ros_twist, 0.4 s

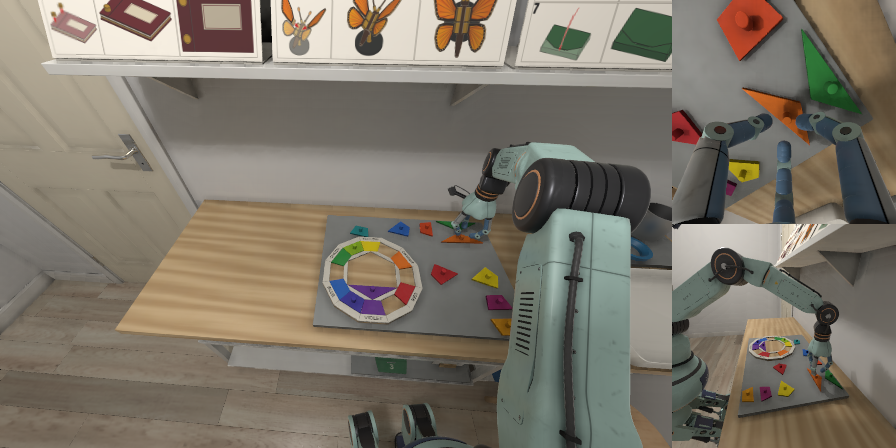R 529 -295 70, -1 -1 -100, 10 -100 0, 32, tips 0 -24 147, 20 12 146, -21 12 146. Base. Camera 55 200 660, 68 -9 -72, -13 -99 0

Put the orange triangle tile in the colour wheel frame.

twist: {linear: {x: 0.002, y: -0.004, z: -0.014}, angular: {x: 0.00, y: 0.00, z: 0.00}}
gripper: {position: 0.026}
thumb: {thumb_x: 0.000, thumb_y: 0.013, thumb_z: 0.000}
index: {index_x: -0.010, index_y: -0.008, index_z: 0.000}
middle: {middle_x: 0.009, middle_y: -0.004, middle_z: 0.000}
cmd_vel: {linear: {x: 0.000, y: 0.000}, angular: {z: 0.000}}
